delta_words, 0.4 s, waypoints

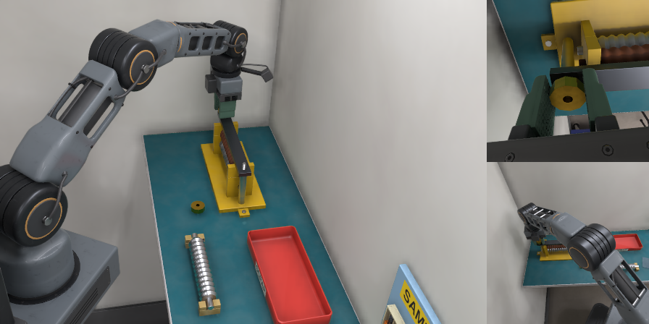R 0 771 1245, 0 100 0, 31 0 -95, 31. Camera 898, 4 60 80, 100 -6 0

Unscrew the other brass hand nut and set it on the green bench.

R right 1 up 1 near 1 ccw 24 open 11
